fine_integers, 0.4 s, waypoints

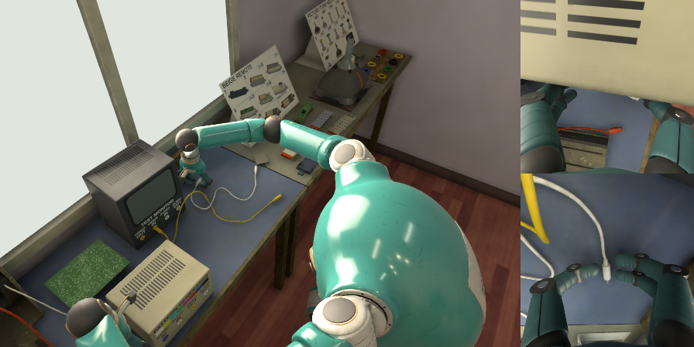R 609 -300 9, 5 -13 -99, 98 -16 7, 19, tips 0 -19 130, 12 18 131, -12 18 131. L 589 256 58, 4 -25 -97, -93 34 -13, 90, tips 0 54 145, 12 -53 147, -12 -53 147. Base. Camera 194 535 967, 15 -69 -71, -98 -21 0
60937,-29995,936,22982,19417,-710,1936,0,-1865,12956,1152,1785,13080,-1151,1779,13054,58918,25628,5757,17134,-24788,3548,9017,0,5433,14540,1151,-5281,14677,-1151,-5305,14691,0,0,0

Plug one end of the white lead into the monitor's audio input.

60919,-29983,-339,22983,19416,-705,1905,0,-1857,12958,1151,1761,13069,-1152,1827,13098,58918,25625,5756,17132,-24788,3547,9013,0,5461,14551,1152,-5275,14619,-1152,-5313,14683,1,1,1
